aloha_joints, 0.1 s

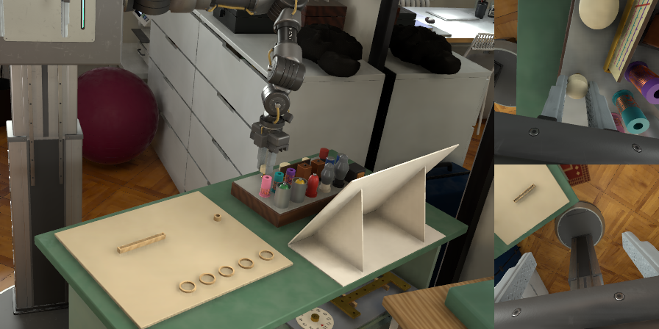R joints 131 11 -86 112 -84 41 -165, 383 -53 509, 0 0 -100, 0 -100 0, 110. L joints 73 93 -113 113 -52 -14 36, 245 572 78, 0 0 -100, 94 35 0, 25. Torso joints 888. Base. Camera 1734 -133 925, -82 36 -46, 34 93 12
[1.271, 1.620, -1.973, 1.967, -0.907, -0.236, 0.620, 0.22, 2.283, 0.186, -1.500, 1.949, -1.470, 0.723, -2.886, 1.00, 0.888, 0.000, 0.000, 0.000]

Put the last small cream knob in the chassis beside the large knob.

[1.271, 1.619, -1.973, 1.967, -0.907, -0.237, 0.614, 0.00, 2.283, 0.187, -1.499, 1.950, -1.470, 0.723, -2.884, 1.00, 0.888, 0.000, 0.000, 0.000]
